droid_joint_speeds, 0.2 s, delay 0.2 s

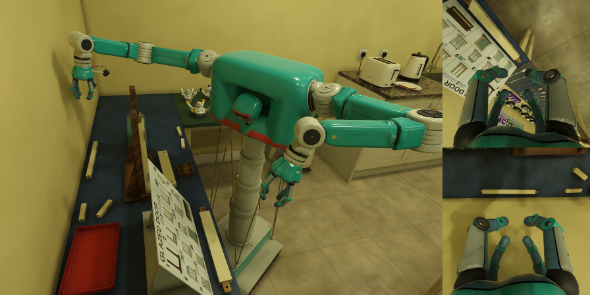R joints 56 79 -35 73 80 -99 -6, 492 -577 1124, 12 -8 -99, 98 18 11, 38, tips 0 -26 123, 26 0 123, 0 26 123, -26 0 123. L joints 69 87 -65 129 86 -67 32, 411 301 1065, 29 -15 -95, -83 45 -32, 42, tips 0 27 123, 27 0 123, 0 -28 123, -28 0 123. Torso joints 520. Base. Camera 957 508 1585, -67 -50 -55, -63 77 7

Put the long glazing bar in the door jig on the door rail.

[-0.09, -0.06, 0.22, 0.01, -0.12, -0.10, -0.01, 0.70, 0.000, 0.000, 0.000, 0.000, 0.000, 0.000, 0.000, 0.000, 0.000, 0.000, 0.000, 0.000, -0.19, -0.02, 0.26, 0.02, -0.02, -0.10, 0.00, 0.67, 0.000, 0.000, 0.000, 0.000, 0.000, 0.000, 0.000, 0.000, 0.000, 0.000, 0.000, 0.000, -0.100, 0.000, 0.000, 0.00]
